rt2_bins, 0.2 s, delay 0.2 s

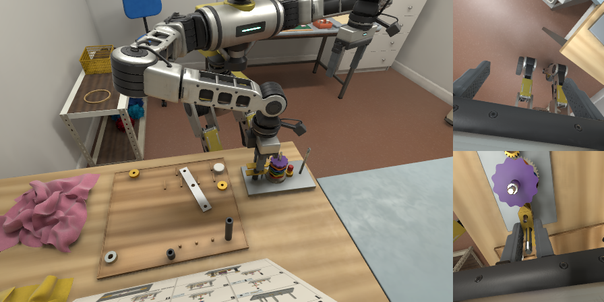R 429 -184 88, 0 0 -100, 92 -40 0, 17. L 362 178 256, 0 0 -100, 0 -100 0, 110. Base. Camera 741 -510 571, -59 40 -71, 54 84 2

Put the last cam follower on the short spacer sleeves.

0 128 128 128 128 128 128 185 128 128 128 128 128 128 0 128 128 128
